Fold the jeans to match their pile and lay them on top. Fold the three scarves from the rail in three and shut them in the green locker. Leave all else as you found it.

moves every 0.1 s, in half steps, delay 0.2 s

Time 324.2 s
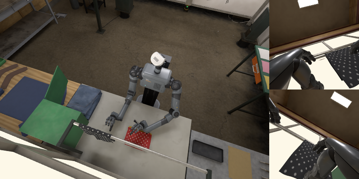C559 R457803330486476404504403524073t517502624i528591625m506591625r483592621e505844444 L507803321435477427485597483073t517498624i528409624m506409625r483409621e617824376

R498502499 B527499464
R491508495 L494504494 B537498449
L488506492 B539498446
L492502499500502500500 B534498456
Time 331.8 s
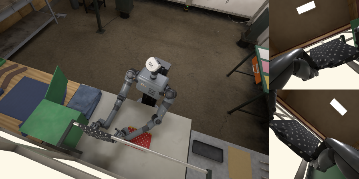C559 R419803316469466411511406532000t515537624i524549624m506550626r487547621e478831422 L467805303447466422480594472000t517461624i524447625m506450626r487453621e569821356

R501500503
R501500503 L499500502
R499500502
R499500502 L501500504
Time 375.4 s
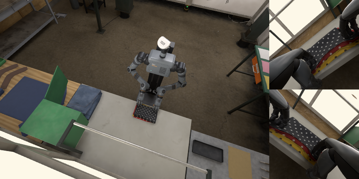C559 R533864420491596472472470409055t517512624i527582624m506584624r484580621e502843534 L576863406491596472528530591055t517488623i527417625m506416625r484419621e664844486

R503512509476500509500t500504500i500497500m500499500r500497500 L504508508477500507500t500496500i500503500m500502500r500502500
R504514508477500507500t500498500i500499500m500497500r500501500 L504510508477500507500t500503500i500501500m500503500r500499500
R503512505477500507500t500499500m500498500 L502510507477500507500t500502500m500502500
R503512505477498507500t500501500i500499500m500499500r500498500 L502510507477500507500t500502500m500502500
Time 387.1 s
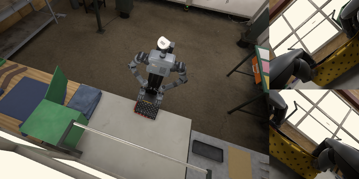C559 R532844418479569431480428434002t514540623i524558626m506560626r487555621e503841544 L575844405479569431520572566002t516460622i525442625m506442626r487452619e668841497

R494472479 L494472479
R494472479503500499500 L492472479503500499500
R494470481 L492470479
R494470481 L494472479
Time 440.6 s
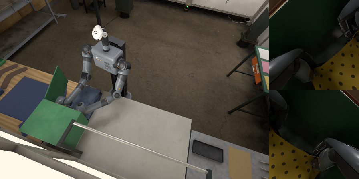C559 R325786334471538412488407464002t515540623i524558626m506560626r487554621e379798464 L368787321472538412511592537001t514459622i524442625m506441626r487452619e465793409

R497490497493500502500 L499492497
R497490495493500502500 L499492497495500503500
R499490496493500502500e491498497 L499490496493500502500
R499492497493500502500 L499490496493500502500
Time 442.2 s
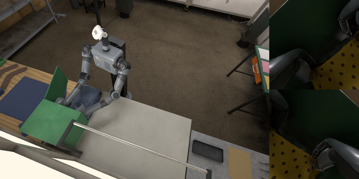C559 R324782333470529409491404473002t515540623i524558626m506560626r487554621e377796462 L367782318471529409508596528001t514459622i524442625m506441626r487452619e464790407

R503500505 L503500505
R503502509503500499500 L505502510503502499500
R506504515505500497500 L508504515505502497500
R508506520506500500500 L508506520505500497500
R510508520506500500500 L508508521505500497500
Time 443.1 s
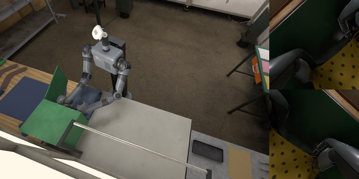C559 R326785338471536411489407466002t515540623i524558626m506560626r487554621e380801467 L369785324471536411512593534001t514459622i524442625m506441626r487452619e468795410

R508514515509500499500 L506516515509500497500
R508516515509500497500 L506516515509500497500
R506514515508498496500 L508516515508500496500
R506516515507498498500 L507514517507500498500
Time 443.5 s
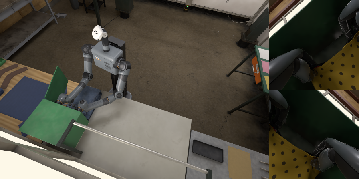C559 R328789341472542414487409460002t515540623i524558626m506560626r487554621e381804470 L371789327472542414513591540001t514459622i524442625m506441626r487452619e470798412

R505516516507500498500 L505516516509500499500
R505514516507500498500 L506514515507500498500
R506514515507500498500 L508514515505500497500
R505516516507500498500 L507516517505500497500
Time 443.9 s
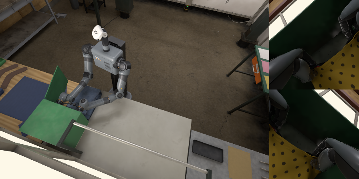C559 R329792344473547416486412455002t515540623i524558626m506560626r487554621e382807474 L372792331472547416515588545001t514459622i524442625m506441626r487452619e472801415

R505514516507500498500 L505516516507500498500
R505516516507500498500e494510517 L506516515507500498500
R506514515507500498500e492508518 L506514515507500498500
R506516515507500498500e494508519 L505516516507500498500
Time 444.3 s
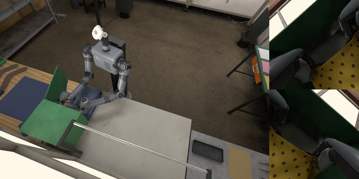C559 R330796348474552419484415450002t515540623i524558626m506560626r487554621e382809477 L374796334473552419516585550001t514459622i524442625m506441626r487452619e473803418

R506514515505500497500e494510519 L505514516505500497500
R505514516505500497500e494510519 L505514516505500497500
R505516516507500498500e494508519 L506516515507500498500
R506516515506500500500e492508518 L505514516507500498500
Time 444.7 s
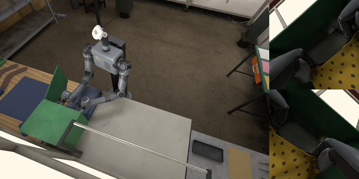C559 R332800352475557422482418446002t515540623i524558626m506560626r487554621e381811481 L375800338474556421518583553001t514459622i524442625m506441626r487452619e474805420

R505516516504500499500e491508520 L507516517505500497500
R505514516505500497500 L508516515505500497500
R505516516507500498500 L506514515507498498500
R508516515507498498500 L505516516507498498500
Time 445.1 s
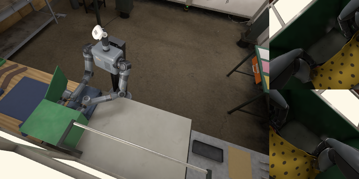C559 R333804355475560424482420443002t515540623i524558626m506560626r487554621e380813485 L376804341475560424519580557001t514459622i524442625m506441626r487452619e476807423

R506514515505500497500 L505514516505500497500
R503514516505500497500 L506514515505500497500
R506514515507500498500 L508516515507500498500
R506516515507500498500 L508516515507500498500
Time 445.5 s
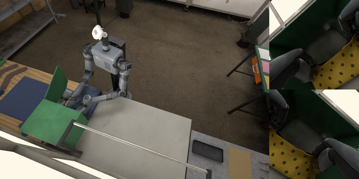C559 R334807359477564427480423439002t515540623i524557626m506560626r487554621e379814489 L377807345476564427520577561001t514459622i524442625m506441626r487452619e477809425

R505516516504500499500 L506514515505500497500
R505516516504500499500e491506520 L505516516505500497500
R506514515505500497500e485504520 L505516516504500499500
R506512515505500497500e486504518 L506512515504500499500
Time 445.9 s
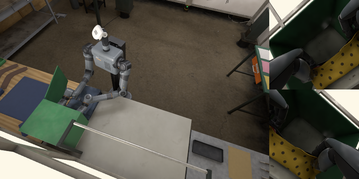C559 R335811362477567430479426436002t515540623i524557626m506560626r487554621e379815493 L379811348478568430521574564001t514459622i524442625m506441626r487452619e478811428

R504510512e489502515 L504510512
R504510508503500499500e490502511 L503510509503500499500
R503506505e489500509 L503506505503500499500
R501504504502500501500e492500506 L501502503
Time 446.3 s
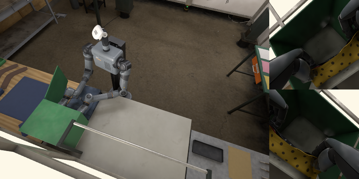C559 R336814365478570432478428434002t515540623i524557626m506560626r487554621e376816497 L380814351478569432522572566001t514459622i524442625m506441626r487452619e479812430

Re497500501
R500500500
L500500500
hold
hold
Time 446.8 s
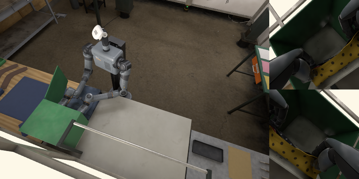C559 R337815366478571433478429433002t515540623i524557626m506560626r487554621e375816498 L380814352478570432522571567001t514460622i524442625m506441626r487452618e480812431

R502506507503500499500 L502506507503500499500
R504514512e491502516 L504514514504500499500e505502504
R506518515503498499500 L503518516504500499500
R503518516504498499500 L503520516505500497500
R504520514505500497500e490500518 L504520514505500497500
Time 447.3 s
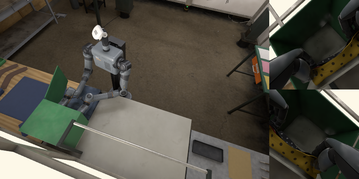C559 R337816367479571433478430432002t515540623i524557626m506560626r487554621e374817500 L380816353478571433522570568001t514460622i524442625m506441626r487452618e480813431

R504522514505500497500e488500517 L504520514505500497500
R502520513504500499500e488500517 L504522514507500498500
R503518511504500499500e487500513 L504520512
R502512507 L502512507t508464480
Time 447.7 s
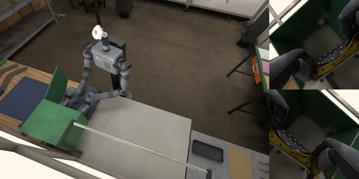C559 R338820370480574436477432430002t515540623i524557626m506560626r487554620e372817503 L381820357480574436523567570001t514460622i524442625m506441626r487452618e481813433

R501508503503500499500 L501508503503500499500
hold
hold
hold
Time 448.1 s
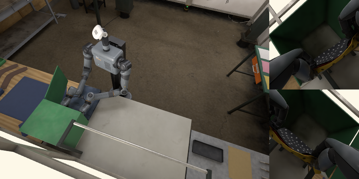C559 R339822372480575437477434429002t515540623i524558626m506560626r487554620e370817505 L382822359479575437523566571002t515460622i524442625m506441626r487452618e482814434

Ri498473487 Lt508464480i498524489
R499506502t506526487i499482491m500490494r500500499 L500506500t506475488i499516493m500510495r500495501
Rt503503497i500498497m500501497r499509500 Lt503497498i500501498m500498498r499490502
Rt502487501i501511499m500508499r499512500 L500504500t502513501i501490500m500490499r498480502
R499504502t502484501i501511499m500509499r499514501 L502504501t502516501i501488500m500489499
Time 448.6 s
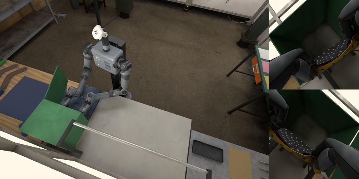C559 R339822372480575437477434429003t515540623i524558626m506560626r487554620e370817506 L382822359480575437523566571002t515460623i524442625m506441626r487452619e482814435

R501500504t502483501i501512500m500509500r499510501 L501500503t502517501i501488501m500491500
R503498505t500492501i500505500m500504500r500505500 L502498507t500508500i500495500m500497500r500495500
R504498508t500498500i500501500m500501500r500501500 L503498509t500502500i500499500
R504498514m500499500r500499500 L504500512i500502500
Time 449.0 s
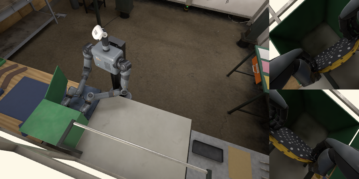C559 R339824373480575437477434428023t517528623i525567624m506568624r486567621e370817506 L382823359480576438524565572023t517472623i525433625m506432624r486434621e482814435

R505500516t500502500i500499500 L505500516t500499500
R506500521m500499500 L506498521t500499500
R506496525 L507496523
R508494528502500501500 L508496526503500499500
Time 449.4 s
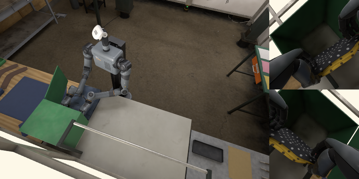C559 R340823376480575437477434428030t517524623i526570624m506570624r485570621e371817509 L383823362480576438524565572029t517476623i526431625m506431624r485430621e483815437

R508492526504500499500 L508492528
R506484521507500498500 L507484523505500497500
R504474514508500496500t500503500i500498500m500498500r500497500 L506474515509500497500t500498500i500503500m500503500r500502500e497500501
R501464504509500497500t500505500i500496500m500495500r500495500 L501464504511500497500t500496500i500505500m500505500r500504500e494492481
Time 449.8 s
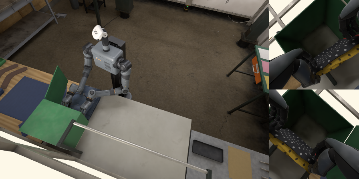C559 R341822381480576438477435427028t517525624i526569624m506569624r485570621e370818514 L385822367480576439524564573028t517476623i526431625m506431624r485430621e485816440

R499458496512500496500r500495500 L497458495512500496500i499505500e488488465
R495458484514500496500t500504500i500496500m500495500r500495500 L495456484512500496500t500496500i499505500m500505500r500504500e478486465
R492460472514500496500t500504500i500496500m500495500r500495500 L492458472512500496500t500497500i499506500m500505500r500504500e470486471
R490464465512500496500t500504500i500496500m500495500r500495500 L488466467512500496500t500497500i499506500m500505500r500504500e472482463
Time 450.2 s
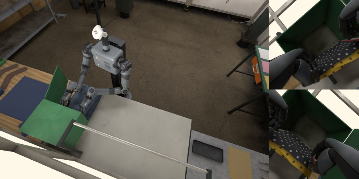C559 R342815383483581444475441423021t517528624i525566624m506565624r486565621e363815514 L385815369482582445525558577021t517473623i525435625m506435624r486434621e484815436

R489474463509500497500t500504500i500496500m500495500r500495500 L487474464509500497500t499497500i499506500m500505500r500504500e475480462
R490484467t500504500i500496500m500495500r500495500 L490486465t499496500i499506500m500505500r500504500e485482468
R494490475t500504500i500496500m500495500r500495500 L494492473i499506500m500505500r500504500e494484473
R498496487t500505500i500495500m500495500r500495500 L498496487t500496500i500505499m500505500r500504500e499490485
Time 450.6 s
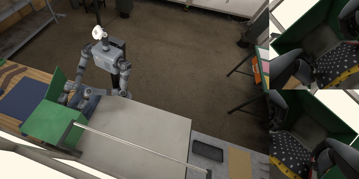C559 R340808377485586451474449418013t517532624i525562624m506560624r486560621e355811503 L383808364484586451527551582013t517470623i525441625m506440625r486438621e478811429

Rt500505500i500495500m500495500r500495500 Lt500496500m500505500r500504500
Rt500505500i500495500m500496500 L500500500500500500500t500496500m500504500r500504500
Rt500505500i500495500 Lt500496500r500504500
Rt500505498i500497499m500498499 Lt500496501r500504500
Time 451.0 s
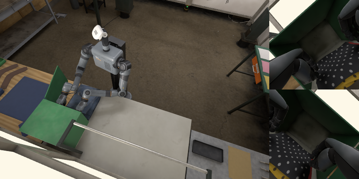C559 R339807373485587452474450418001t517538624i524557625m506554625r487554621e354809499 L382807359485587453527550582001t517465623i524448624m506446625r487443621e477809425

Rt502517493i499490496m500495497 Lt500496500r500503500
R501500498t502521491i499488495m500494497 Lt500498500i500499501r500502500
Rt501513495i499492497m500496498 Lt501489496i499506498m500503498
R500500500t501504499i500497499m500499500 Lt503477489i499514494m500507496
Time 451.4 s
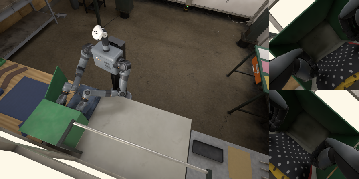C559 R339807373485586452474450418000t517542623i524553624m506551624r487552621e354809499 L382807359485587453527550582000t516461624i524448624m506449625r487447621e477809425

Rt501501500i500498500 Lt506465481i498522489m500511494
Rt500501499m500499500 Lt505472486i499518492m500508496
Rt500502499i500498499m500499500 Lt504481491i499513494m500506497
R497500495 L499500496t502490495i499508497m500503499
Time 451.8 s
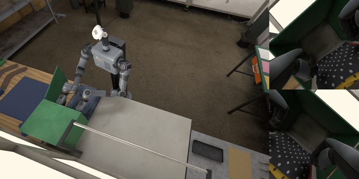C559 R339807373485586452474450418000t517543623i524554625m506551624r487552621e354809499 L382807359485587453527550582000t516455622i524449624m506450624r487448621e477809425

R496502486 L496500488t501498498i500503499m500501500
R493504477 L493502477t501502500i500499500m500499501
R490506467 L490506467
R490508461 L488510460m500499500
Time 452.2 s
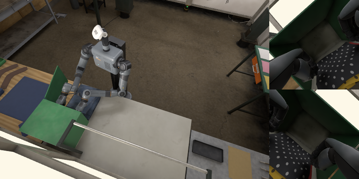C559 R338807371485586452474450418000t517542623i524553625m506551625r487552621e354809498 L381807357485587453527550582000t516458622i524449625m506450624r487448621e477809425

R490510461 L488510460i500501500
R489510463 L489510463
R489510463500500500500 L490512465
R488514465i500497499 L489512463499500502500m500501500
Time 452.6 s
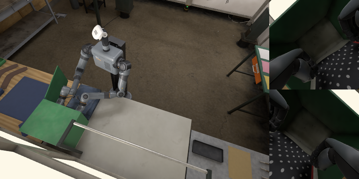C559 R335809362485587452473450418000t517542623i524553625m506551625r487552621e354807491 L379809348485587453527550582000t516459622i524447625m506449624r487448621e474806422

R490516465 L489516463
R491518463 L488518465
R490520465 L490520467i500502499
R492522472 L492522472e492488487
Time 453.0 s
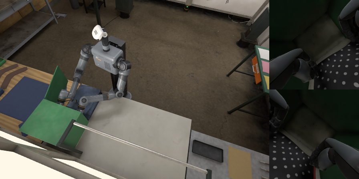C559 R333812354485587453473450418000t517542623i524553624m506551625r487552621e355804484 L376812340485587453527550582000t516459622i524448625m506449625r487448621e471804419

R494522479 L494524479
R496520486 L496520486
R498516493 L496514492
R499510496 L499510496t500498500
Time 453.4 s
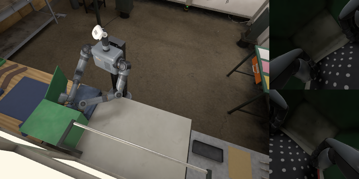C559 R331817348485587453473450418000t517542623i524553624m506551625r487552621e357802479 L374817334484587453527550582000t516460622i524448625m506449625r487448621e469802417

hold
R500500500 L500502500
Lt501498499
hold
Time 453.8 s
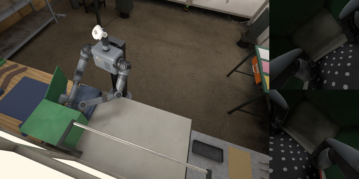C559 R331819347485587452473450418000t517542623i524553624m506551625r487552621e358801477 L374819333484587453527550582000t516459623i524448625m506449625r487448621e468801417

hold
hold
R499498502
hold
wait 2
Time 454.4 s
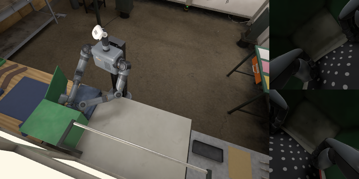C559 R331819347485587452473450418000t517542623i524553624m506551625r487552621e357802478 L374819333484587453527550582000t516459622i524448625m506449625r487448621e468801417

hold
R500502500 L502502501
R500504500 Lt501497500i500503499
L500502500
R502502501 L500504500
R500504500
R500504500 L499504502
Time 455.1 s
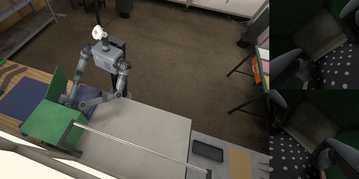C559 R331819347485587452473450418000t517542623i524553624m506551625r487552621e357802478 L374819333484587453527550582000t516459623i524448625m506449625r487448621e468801417

R500502500 Lt501498499i500502499
R499504502 L500502500
R499504502 L500502500
R500504500 L500504500i500503499m500503499r500504500
